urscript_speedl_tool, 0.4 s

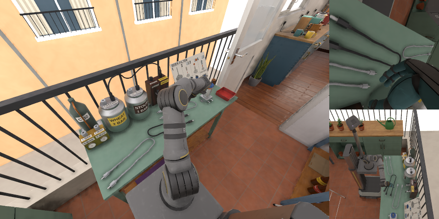R 98 562 599, -42 61 67, -39 54 -74, 37, tips 13 14 104, 18 64 105, 4 64 105. Base. Camera 1490, 0 73 68, 100 0 0

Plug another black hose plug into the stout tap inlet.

speedl(in_tool([0.176, 0.100, -0.007, -0.97, 0.51, -1.06]), a=5)
rq_move(137)
set_thumb([0.000, 0.000, 0.000])
set_index([0.000, 0.000, 0.000])
set_middle([0.000, 0.000, 0.000])
set_base([0.000, 0.000, 0.000])
